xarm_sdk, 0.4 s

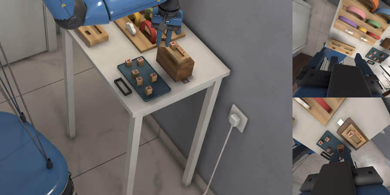R 487 -401 143, -1 1 -100, 64 -77 -1, 19. L 531 -41 255, 0 0 -100, 0 -100 0, 94. Base. Camera -508 -1109 1243, 53 39 -75, 68 -73 9
right.set_servo_cartesian([487.2, -401.0, 142.9, -179.5, 0.1, 39.8])
right.set_gripper_position(169)
left.set_servo_cartesian([530.6, -41.3, 254.8, -180.0, 0.0, 0.0])
left.set_gripper_position(850)
base.move(0.0, 0.0, 0.0)

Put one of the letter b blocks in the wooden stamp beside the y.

right.set_servo_cartesian([529.5, -427.4, 140.7, -180.1, 0.1, 70.3])
right.set_gripper_position(0)
left.set_servo_cartesian([530.4, -41.2, 254.9, -180.0, 0.0, 0.0])
base.move(0.1, 0.0, 0.0)
